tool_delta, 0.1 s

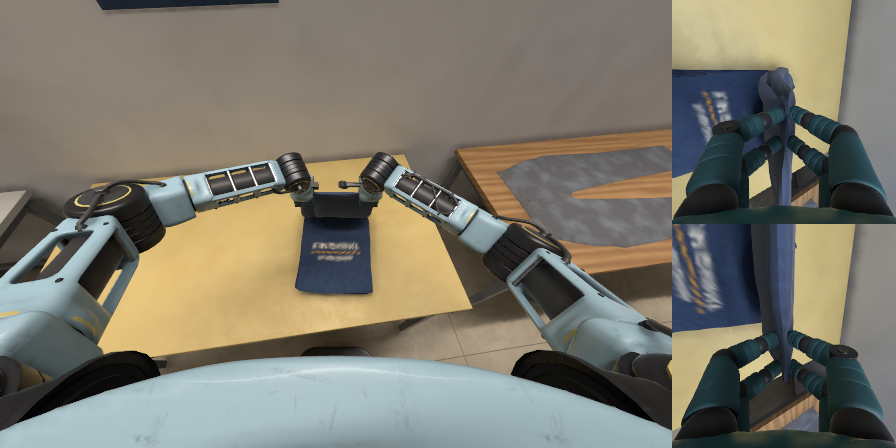R 99 559 471, 0 89 46, 0 -46 89, 3, tips 18 -10 128, 19 9 128, -19 9 129, -19 -8 128. L -97 560 471, 0 89 46, 2 -46 89, 0, tips 19 11 128, 19 -6 127, -19 -8 128, -19 10 129. Base. Head 0 57. Camera 832, 0 84 54, 100 0 0

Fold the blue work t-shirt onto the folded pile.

R500481506501500501497t501523486i500466475m500464473r500533474 L500481506501500501499t499476486i500532475m500534474r500464474 B500500500 E499500
